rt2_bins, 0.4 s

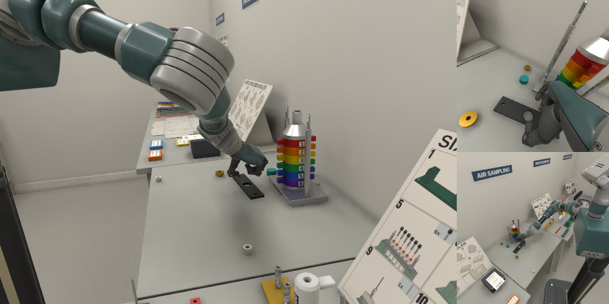R 523 -188 40, 13 31 -94, 93 -36 1, 31, tips 16 15 107, 16 78 108, 6 44 74, -10 40 66, -22 39 60. Base. Camera -11 -833 388, 56 77 -31, 80 -60 -5

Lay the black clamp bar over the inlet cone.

0 128 128 103 128 128 130 174 128 128 128 128 128 128 128 128 128 128 128 128 128 128 128 128 128 128
